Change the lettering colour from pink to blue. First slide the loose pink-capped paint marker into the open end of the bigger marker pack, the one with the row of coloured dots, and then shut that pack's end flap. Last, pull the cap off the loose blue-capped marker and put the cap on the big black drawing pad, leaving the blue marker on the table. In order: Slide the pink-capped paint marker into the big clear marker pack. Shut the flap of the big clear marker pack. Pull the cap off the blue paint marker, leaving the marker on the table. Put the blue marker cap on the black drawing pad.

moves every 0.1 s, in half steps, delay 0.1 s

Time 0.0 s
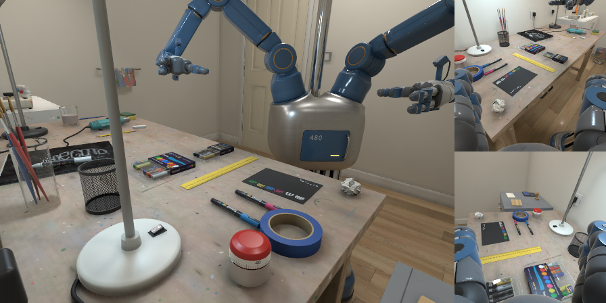C519 R465505467544510411411491455114t500428616i515570617m485570617e490440521 L613519420401514505504493600115t500572616i515429617m485429617e681452465

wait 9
R502500499
R508506490503500501500t500505500i500494500m500494500
R516514476506500503500t500511500i500488500m500488500
R529526459513498506500t500511500i500489500m500489500
R542534445517498509500t500510499i500490499m500490499
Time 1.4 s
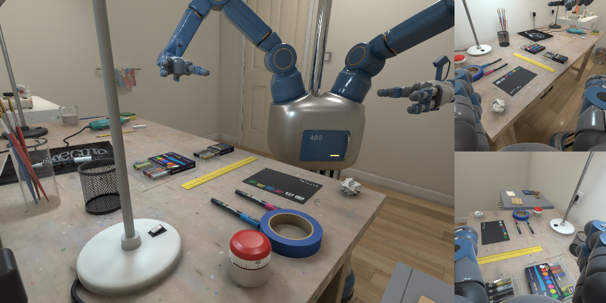C519 R466506464544512411411491455109t500433617i515565618m485565618e491439520 L613519420401514505504493600115t500572616i515429617m485429617e681452465

R547540438519498509500t500510499i500490499m500490499
R547542435519498509500t500511500i500489500m500489500
R549542434519500509500t500511499i500488498m500488498
R549542434520500511500t500512497i500488496m500488496
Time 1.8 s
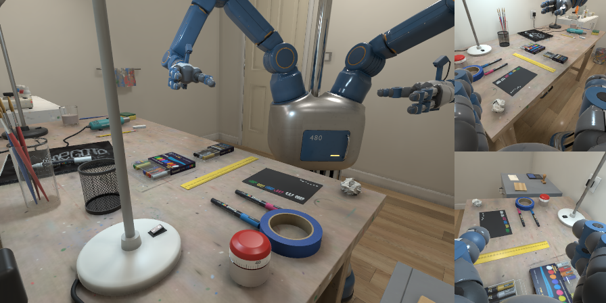C519 R477516449544529415413492452081t500447616i515551617m485551617e494437513 L613519420401514505504493600115t500572616i515429617m485429617e681452465

R548540432520498511500t500512494i500488493m500488493
R546542433521498508500t500513492i500487493m500487493
R547542435521498508500t500506498i500499500m500499500
R549542434519500509500t500506498i500495499m500495499
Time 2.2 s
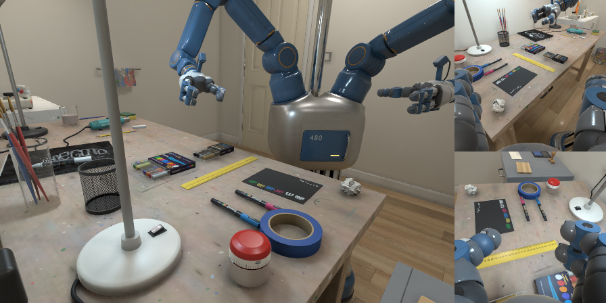C519 R487525435543543421414493450055t500460611i515538612m485538612e495437508 L613519420401514504504493600115t500572616i515429617m485429617e681452465

R549542434520500511500t500502498i500496498m500496498
R549540434520498511500t500502499i500497499m500497499
R549540434519498509500t500508497i500494498m500494498
R549542434519500509500t500502499i500499499m500499499
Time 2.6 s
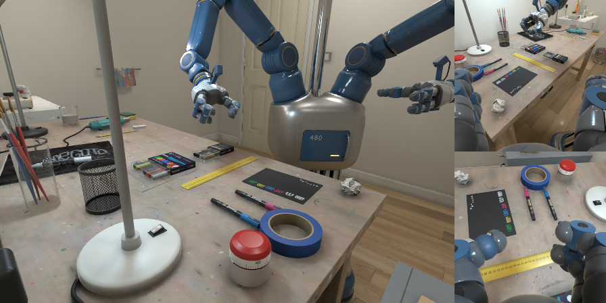C519 R498534420540558429415495448047t500464609i515534610m485534610e496439499 L613519420401514504504493600115t500572616i515429617m485429617e681452465

R546542433519500509500t500500499
R549542434519498509500
R549540434520498511500
R548540432520498511500
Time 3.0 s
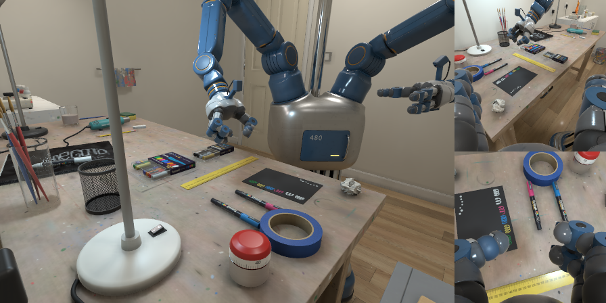C519 R508544405537571439416497446043t500467608i515532609m485532609e499444485 L613519420401514504504493600115t500572616i515429617m485429617e681452465

R547540435519500509500
R543538440517500509500
R534528455513500506500
R522516471509500504500
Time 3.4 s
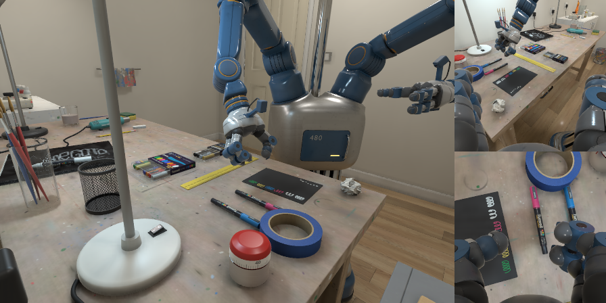C519 R519553391532581451417499445044t500466608i515533609m485533609e511450467 L613519419401514504504493600115t500572616i515429617m485429617e681452465

R511506487504500502500
hold
hold
hold
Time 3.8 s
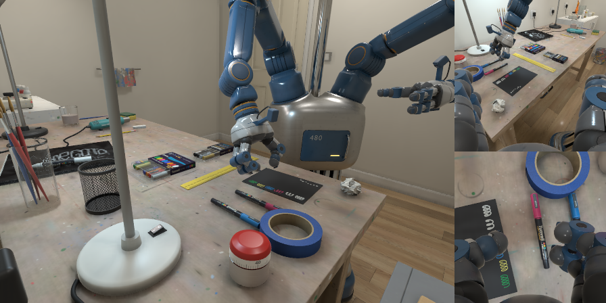C519 R522555387530584455417500445044t500466608i515533609m485533609e516452462 L613519419401514505504493600115t500572616i515429617m485429617e681452465

hold
hold
R501508495503496505500t500505500i500495500m500495500
R503516489506492510500
R507528477509488520500t500505500i500495500m500495500
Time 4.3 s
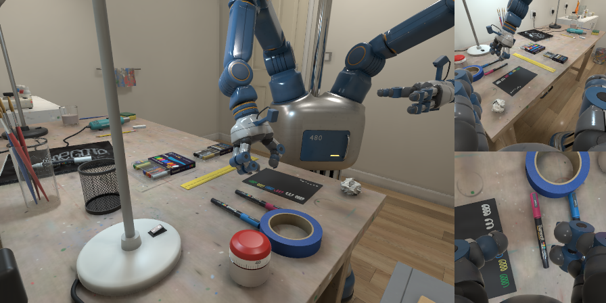C519 R522556386529585456417499444043t500466608i515532609m485532609e517452461 L613519420401514505504493600115t500572616i515429617m485429617e681452465

R509538469514484527500t500505500i500495500m500495500
R510540466515482529500t500505500i500495500m500495500
R509538469512484528500t500503499i500497499m500497499
R506534475509488523500t500502500i500498500m500498500
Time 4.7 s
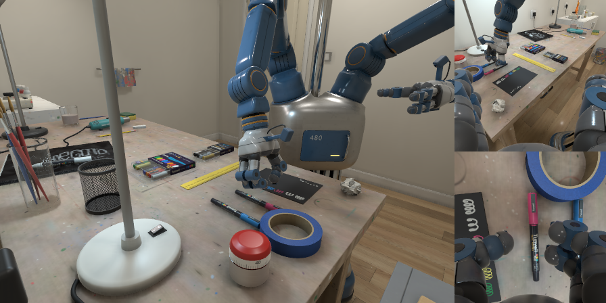C519 R524565379516593468427490433030t500473608i515526610m485526610e534462449 L613519419401514504504493600115t500572616i515429617m485429617e681452465

R506530483506492515500t500503499i500497499m500497499
R504526491t500506497i500495498m500495498
R504524495t500501500i500499500m500499500
R502518499t500499501
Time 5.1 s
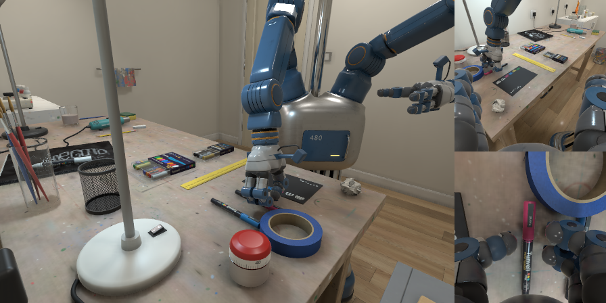C519 R525571376509596473431486429024t500476607i515523609m485523609e539468446 L613519419401514505504493600115t500572616i515429617m485429617e681452465

R503510501
R503504501
hold
Rt500498501
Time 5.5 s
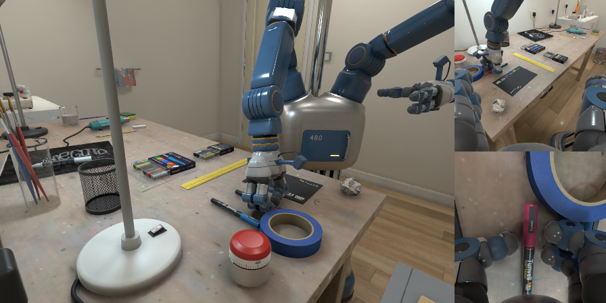C519 R525573375509596473431486429024t500476607i515523609m485523609e539469445 L613519420401514505504493600115t500572616i515429617m485429617e681452465

hold
Rt500501501i500498500m500498500
Rt500503501i500496500m500496500
Rt500504501i500495500m500495500
Rt500504501i500495500m500495500
R498504501t500504500i500495500m500495500
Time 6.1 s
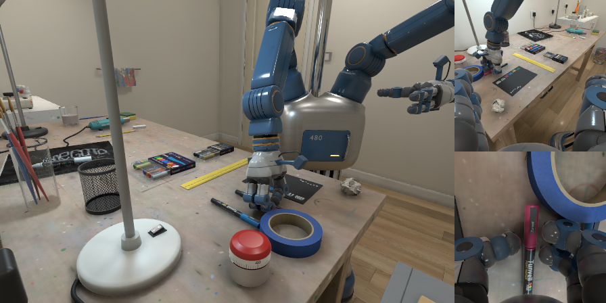C519 R525573375509596473431486429018t500479607i515520609m485520609e539470445 L613519420401514505504493600115t500572616i515429617m485429617e681453465

Rt500504500i500495500m500495500
R498502501t500504501i500495500m500495500
Rt500504501i500494501m500494501
Rt500504501i500494503m500494503
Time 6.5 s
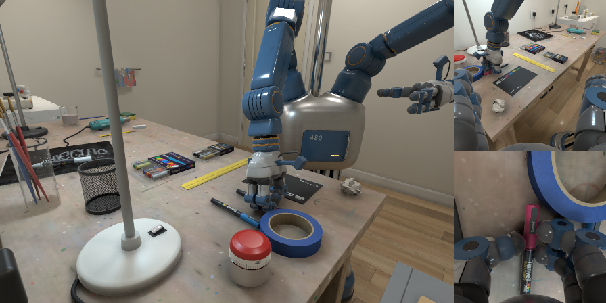C519 R525573376509596473431486429008t500484607i515515610m485515610e539470445 L613519420401514505504493600115t500572616i515429617m485429617e681453465

Rt500500499i500499499m500499499
Rt500501498i500499497m500499497
Rt500503497i500499495m500499496
Rt500503498i500498497
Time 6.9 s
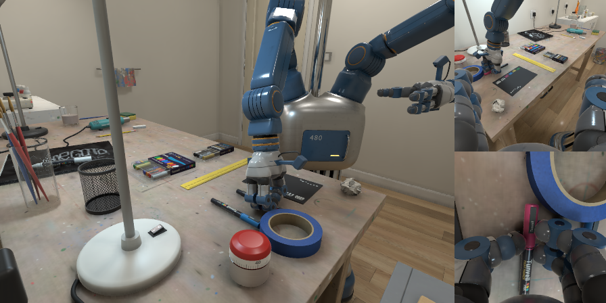C519 R525573375509596473431486429007t500484607i515514610m485514610e539470445 L613519419401514505504493600115t500572616i515429617m485429617e681453465

Rt500504498i500496497m500497498
Rt500503499
hold
hold
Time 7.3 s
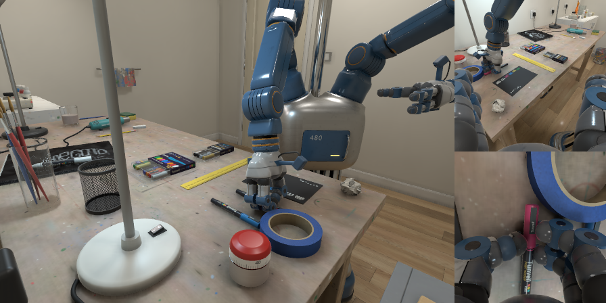C519 R525574376509596473431486429006t500485607i515514610m485514609e539470445 L613519420401514505504493600115t500572616i515429617m485429617e681452465

hold
Le512506505
Le532518511
Le546528515
Le548530518
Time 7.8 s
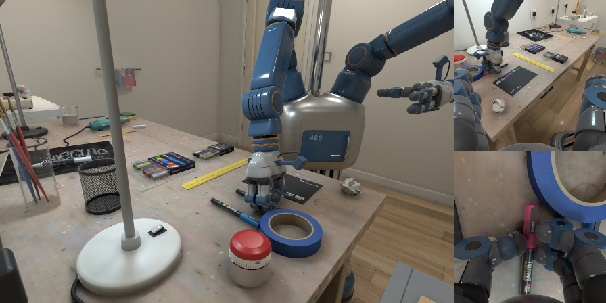C519 R525573376509596473431486429006t500485607i515514610m485514609e539470445 L613519420401514505504493600115t500572616i515429617m485429617e684454466

R500502500 Le548536518
Le545540517
Le542542517
Le541546518
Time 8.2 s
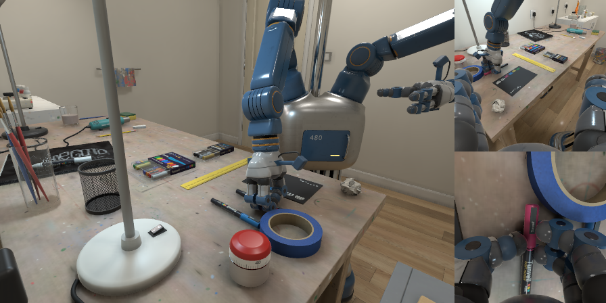C519 R525573376509596473431486429006t500485607i515514610m485514610e539470445 L613519420401514505504493600115t500572616i515429617m485429617e697465471

Le538548517
Le536552518
Le530550515
Le528554516
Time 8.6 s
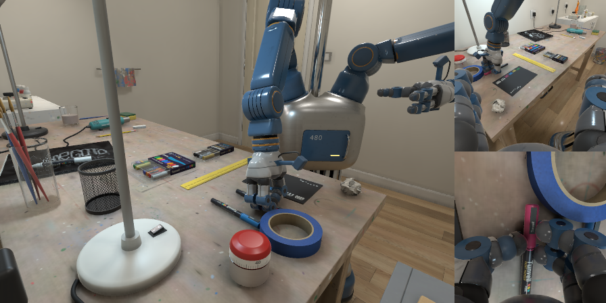C519 R525574376509596473431486429006t500485607i515514610m485514610e539470445 L613519420401514505504493600115t500572616i515429617m485429617e703473474

Le525558515
Le524562516
Le516558511
Le515560514
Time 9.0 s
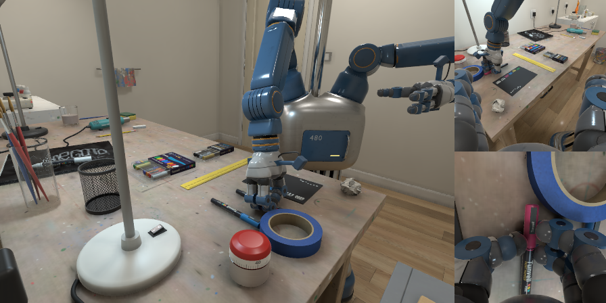C519 R525573376509596473431486429006t500485607i515514610m485514610e539470445 L613519419401514504504493600115t500572616i515429617m485429617e709488478

R500500500 L497500502t500498500i500504500m500504500e511554510
R500496500 L487502505499498498500t500491500i500509500m500509500e502528508
R498488501 L469508511500496496500t500488500i500512500m500512500e499510498
R494472501498500501500 L447512520500492493500t500489500i500511500m500511500e495492491
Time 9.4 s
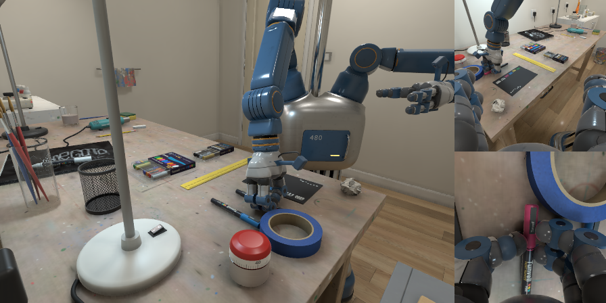C519 R525573376509596473431486429006t500485607i515514610m485514610e539469445 L612520420401515504503494600113t500569616i515434618m485434618e711496479

R487460505494500501500 L427518527501488490500t500490499i500511499m500511499
R471448510488502503500 L414520532500484488500t500489500i500511500m500511500
R454446516485506502500 L406524534499484487500t500489500i500511500m500511500
R436450521484512500500t500501499i499497498m500499500 L408524533499484487500t500497500i500502500m500502500
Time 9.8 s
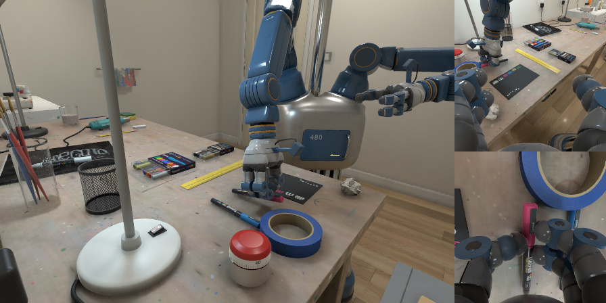C519 R521564377507594466431481431005t500486607i516513609m485513609e534459450 L594524426403523494492493599083t500554616i515448618m485448618e706492473

R425460526486520496500 L411524534501484486500t500491500i500508500m500508500
R413470530489530493500i500499499m500499499 L409524535501484486500t500497500i500503500m500503500
R407478532491536489500t500501499m500499499 L404524534501484486500t500494500i500505500m500505500
R407482532493538488500t500501501i500498504m500497503 L404524534499482487500t500487498i500511499m500511499
